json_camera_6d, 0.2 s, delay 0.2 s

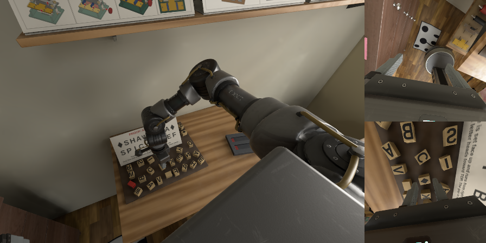R -101 199 754, 0 68 73, -54 -62 58, 38. L -483 361 403, 0 68 73, 82 -42 39, 110. Base. Head -35 47. Camera 745, 0 -68 -73
{"right": {"position": [-0.101, 0.199, 0.754], "rotation": [-0.843, 0.391, -0.370, -0.538, -0.616, 0.575], "gripper": 0.038}, "left": {"position": [-0.483, 0.361, 0.403], "rotation": [-0.572, -0.601, 0.558, 0.820, -0.420, 0.389], "gripper": 0.110}, "base": [0.000, 0.000, 0.000], "head": [-0.609, 0.823]}

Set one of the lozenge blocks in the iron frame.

{"right": {"position": [-0.102, 0.202, 0.756], "rotation": [-0.843, 0.390, -0.370, -0.538, -0.617, 0.575], "gripper": 0.038}, "left": {"position": [-0.482, 0.361, 0.402], "rotation": [-0.572, -0.601, 0.557, 0.820, -0.420, 0.389], "gripper": 0.110}, "base": [0.000, 0.000, 0.000], "head": [-0.609, 0.823]}
